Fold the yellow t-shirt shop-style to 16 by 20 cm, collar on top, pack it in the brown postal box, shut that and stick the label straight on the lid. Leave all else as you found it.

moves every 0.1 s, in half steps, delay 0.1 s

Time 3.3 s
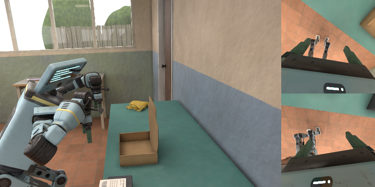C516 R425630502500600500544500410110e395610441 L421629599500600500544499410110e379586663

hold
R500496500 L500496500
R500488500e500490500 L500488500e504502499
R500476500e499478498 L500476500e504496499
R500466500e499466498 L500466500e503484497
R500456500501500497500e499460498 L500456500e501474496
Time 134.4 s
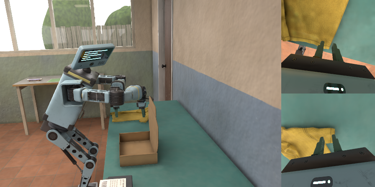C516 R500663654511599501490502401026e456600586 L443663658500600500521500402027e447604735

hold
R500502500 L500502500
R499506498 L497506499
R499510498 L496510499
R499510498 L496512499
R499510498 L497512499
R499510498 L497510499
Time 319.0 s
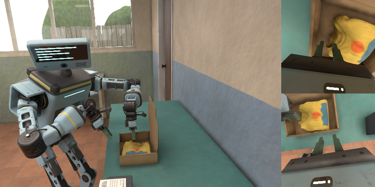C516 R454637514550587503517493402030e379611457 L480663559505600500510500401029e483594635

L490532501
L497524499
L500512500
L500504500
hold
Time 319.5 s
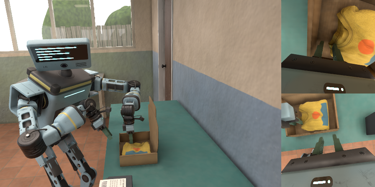C516 R454637514550587503517493402030e379611457 L478669559504600501511500401029e483597634

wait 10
L500502500498500501500
L499506496494500502500
L498510494490500501500
L501510496492500501500
L499510498
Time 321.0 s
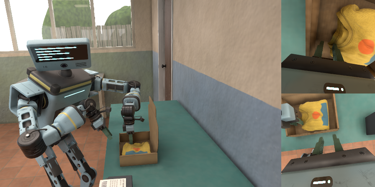C516 R454637514550587503517493402030e379611457 L478670559504600496511496401029e482599636

L500510500
L500510500
L500508500
L500508500
L500500500
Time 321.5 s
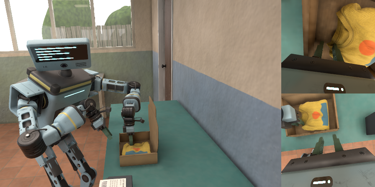C516 R454637514550587503517493402030e379611457 L478672558503600495511494401029e482600636

hold
hold
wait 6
L500502500
L500504500500500500497
hold
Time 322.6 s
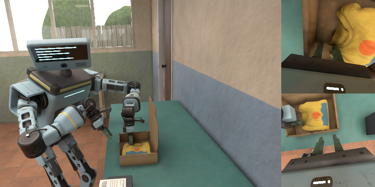C516 R454637514550587503517493402030e379611457 L478672558503600495511495401029e482600636

L501504502500500500497
L501504502
L500504500500500500497
hold
L500502500502500499497
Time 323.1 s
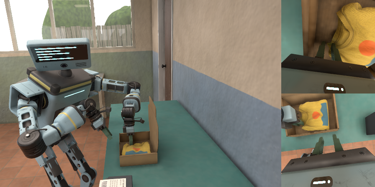C516 R454637514550587503517493402030e379611457 L478672558504600494511494401020e482600636

L500504500
L500504500500500500497
hold
L501504502
hold
hold
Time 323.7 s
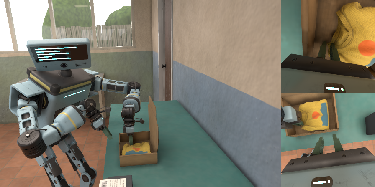C516 R454637514550587503517493402030e379611457 L478673558504600494511494401014e482600636

L500506500
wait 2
L501504502500500500496
hold
L501506502
hold
L501506502503500501497
hold
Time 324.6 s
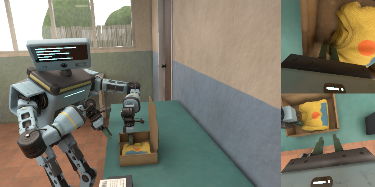C516 R454637514550587503517493402030e379611457 L478673558504600494510494401011e482600637

L501504502502500499495
hold
hold
L501506502
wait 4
L499504503
L499502503
hold
L499500504
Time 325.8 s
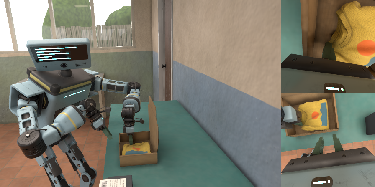C516 R454637514550587503517493402030e379611457 L478673558504600495510494401000e482600636

L499500509
L499502509
L501502508
L500502511
L500502511
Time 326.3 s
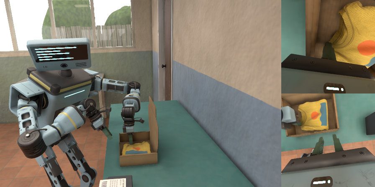C516 R454637514550587503517493402030e379611457 L478673560504600495510494401000e482600638

L499502509
L499502509
L498502507
L500502506
hold
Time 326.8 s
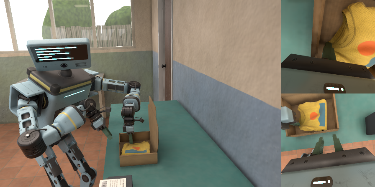C516 R454637514550587503517493402030e379611457 L478673562504600495510494401000e482600640

hold
hold
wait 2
L500490500
L500480500
L500466500
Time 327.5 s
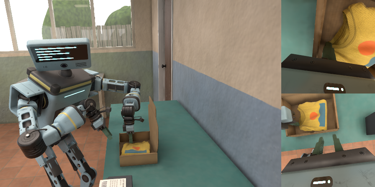C516 R454637514550587503517493402030e379611457 L478671563504600495511495401000e482600640

L496456501500500500510
L493446505499500496507
L488442508498500494511
L486444513500500494500
L482448515499500492512
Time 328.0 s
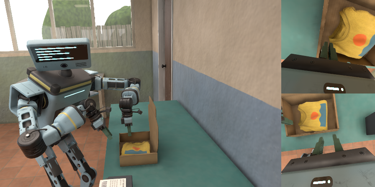C516 R454637514550587503517493402030e379611457 L476658564507600494510493401011e483594643

L480452515499500492500
L482458515499500492503
L487466511500500494500
L490478508501500496500
L495490504
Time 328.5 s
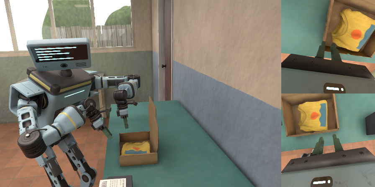C516 R454637514550587503517493402030e379611457 L471646568514599493510492401020e483587646

hold
L500500500
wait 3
R500494500 L500494500
R500476500499500498500e498502511 L502476499497500499500e495500504
R500456500e495496521 L502456499e489496506
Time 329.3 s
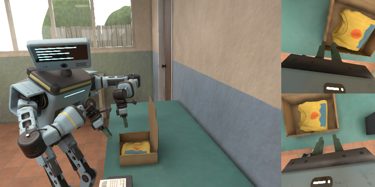C516 R454636514550587503517493402030e379611457 L471645568514599493510492401020e483586646

R502444499499500498500e493482524 L502444499499500498500e486484503
R500446500e495476523 L500448500499500498500e485480501
R500452500e492474520 L499454498e484476502
R500466500e486476520 L498466501e482476502
R500482500e480480522 L498480501501500502500e479480501
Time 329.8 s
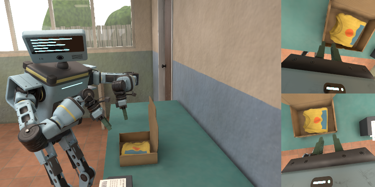C516 R454622514551586502517493402030e377606463 L471631568516598492510490401020e479582647

R498500501501500502500e482496521 L498498501503500503500e481494500
R498510501501500504500e490508514 L500510500e491508499
hold
hold
hold
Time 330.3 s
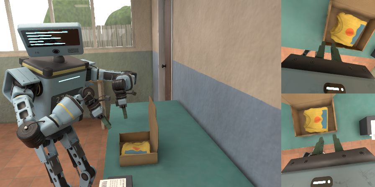C516 R454621514549587503517494402030e374605467 L471630568514599494510492401020e476581648

hold
B501498502
L500498500 B502494507
B503490514
B505485520
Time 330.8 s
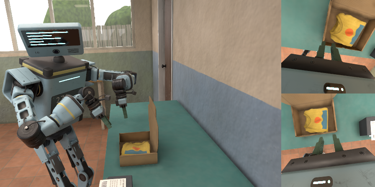C516 R454620514549587503518493402030e375605466 L471629568515599493511492401020e475580648

B506481525
B508477530
B509474535
B510471538
B511468542
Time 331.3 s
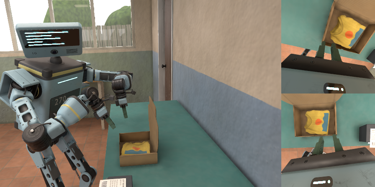C516 R460620513549587508528493404030e386605457 L471629568515599495521492403020e467580648

B512466545
B513465547
B514464548
B513464548
B513464548
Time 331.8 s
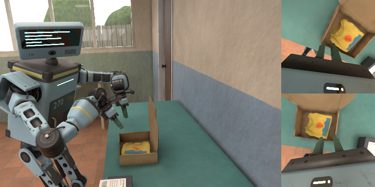C516 R470620512546587516544493411030e407605444 L471629568516599498537492408020e454580646

B513465547
B512466545
B511469542
B510471539
B510473535
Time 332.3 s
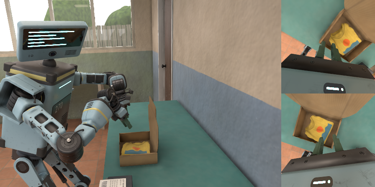C516 R480620513543587524559493420030e430605435 L471629568516599501553492416020e440580642

B508477531
B507481526
B505485520
B503489514
B502493509
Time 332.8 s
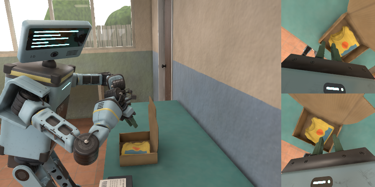C516 R486620514540587529568493427030e445605431 L472629569516599502562492422020e433580639

hold
hold
hold
hold
hold
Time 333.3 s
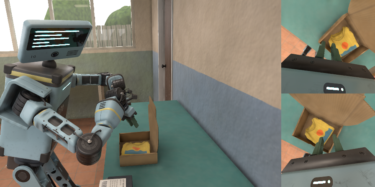C516 R487620515539587529569493428030e447605431 L472629569516599503563492423020e432580638

R502496495500496500500 L503496501498496501500
R504492492498490501500 L506490506495490504503
R507488489497484503500 L510484509491484505500
R510486486497478503500 L514480510491478505500
R513484483497474503500 L517476511489474506500
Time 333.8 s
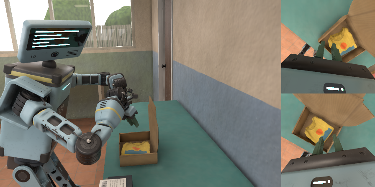C516 R488619513536588531574493433030e447603429 L473627570514599500569491428023e431580639

R512482481497474503500 L517474511488474508500
R512480479497474503500 L517474513486472509500
R512482479497472503500 L517474513486472507504
R512482479495472504500 L517472513486472507500
R512480479495472504500 L517472513488472508500
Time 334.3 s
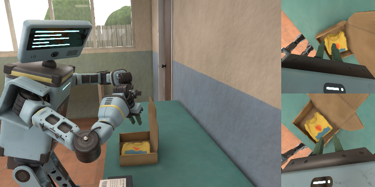C516 R492614507524590536590494456030e448597425 L478619574507599490587489452027e429578641

R512480479495472504500 L520472514488472508500
R512482479497472503503 L519474512487472507503
R512482479497474503500 L519472512487472507500
R512482479495474504500 L519472512486472509500
R514480478495472504500 L519472512486472509500
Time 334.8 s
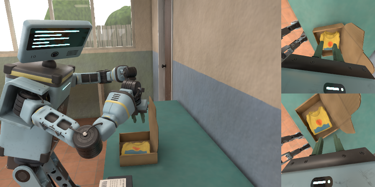C516 R495609502512592537598496479033e449593425 L483613577504598481597491476030e429577642

R514482478495472504500 L519472512487472507503
R518482479497472503500 L522472514487472507500
R525484481497474503500 L526474514487474507500
R545494489497482503500 L545482514489478506500
R561504498498490501500 L563494512493484505500
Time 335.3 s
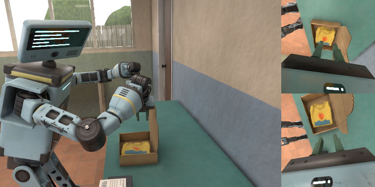C516 R499604496499594535600499506033e452587427 L489605581503595469600497503033e428575643

R565510503 L569504510497492503500
R559508505 L566508507
R544506506500500500500 L550508504
R529504505 L535506503
R516502503 L518504502
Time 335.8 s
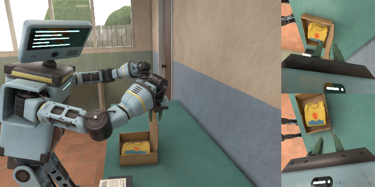C516 R516606496496594534599501511033e458582439 L506606583503594466599501510033e437573632

L507500502499500498500
hold
hold
R501510502499500498496 L501510496500500500497
R503520508499500498488 L502522493500500500489
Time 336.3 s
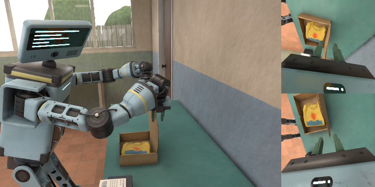C516 R517606497496594534599500511033e458582439 L508606584504594466599500510033e437573631

R501528510 L503530490
R501532515500500500495 L502534489500500500495
R501536515 L502536489
R500536513 L502536489500500500497
R500530511 L502530489
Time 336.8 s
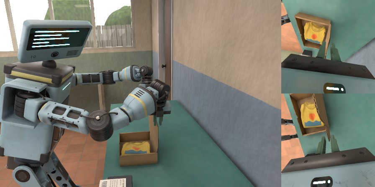C516 R517615500497594534599500511016e458587441 L508615581503594466599500510014e437578630

R499524509 L501522491
R499512504 L501512496
R501504502500500500497
L500500500
R500500500500500500495 L500500500500500500495
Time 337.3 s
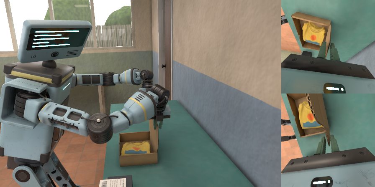C516 R517619502497594534599500511014e457588441 L509619579503594466599500510014e437579630

hold
hold
L500500500
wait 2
R500500500500504500500 L500500500500496500500
R500500500500508500500 L500500500500492500500
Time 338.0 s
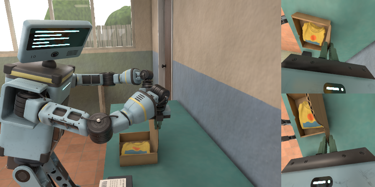C516 R517619502497594534599500510008e457588441 L509619579504594466599500511008e437579630

R497500499500514500500 L498500501500486500500
R497500499500520500500e495502485 L496500499500478500500
R496500499500526500500 L496500499502474499500
R496500499500530500500 L497500499500472500500
R496500499501532502500 L496502499500470500500
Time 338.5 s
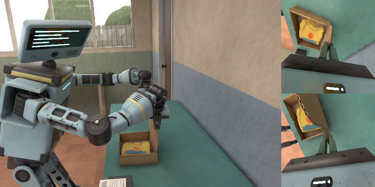C516 R516619501503594534600499492008e456590438 L508619579510594468596500529008e435580633

R496500501501532502500 L496500501500468500500
R496500501500532500500 L496500499500468500500
R494500500500532500500 L495500498500468500500
R492500501500532500500 L494500496499468498500
R492500503500532500500 L494500496499468498500
